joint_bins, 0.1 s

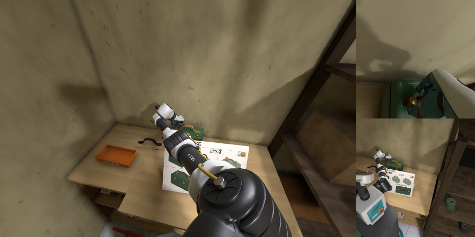R joints 49 32 27 -17 -71 80, 476 -664 945, 0 0 -100, -16 -99 0, 7, tips 16 30 124, 16 60 126, 6 44 73, -9 41 65, -21 39 58. Torso joints 451. Base. Head -54 37. Camera 43 -77 1568, 46 -65 -60, -81 -58 0

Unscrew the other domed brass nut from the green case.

115 131 149 139 128 113 0 128 128 128 128 127 128 128 128 127 128 128 127 128 128 127 128 128 128 128 128 128
